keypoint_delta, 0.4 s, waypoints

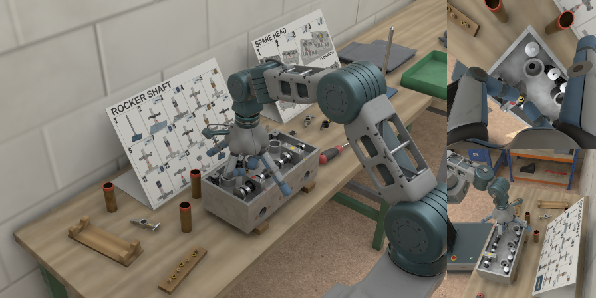R 48 779 1003, 0 100 0, 66 0 75, 17, tips 0 -18 127, 124 0 138, 0 18 127, -124 0 138. Base. Camera 908, -1 57 82, 100 1 0

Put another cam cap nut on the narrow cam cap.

R492482478493500510494498521t500500500i500500500m500500500r500500500 B500500500
